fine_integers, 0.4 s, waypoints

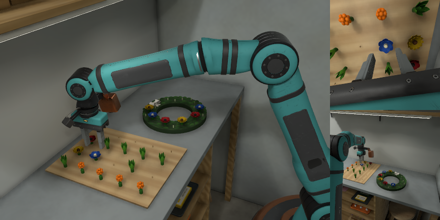R 750 400 77, 0 0 -100, 96 28 0, 46. Camera 35 915 692, 53 -68 -51, -80 -60 -4
74954,39968,7740,18802,25159,-22,4638

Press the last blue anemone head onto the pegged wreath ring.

75157,40690,7482,18812,25175,60,4638
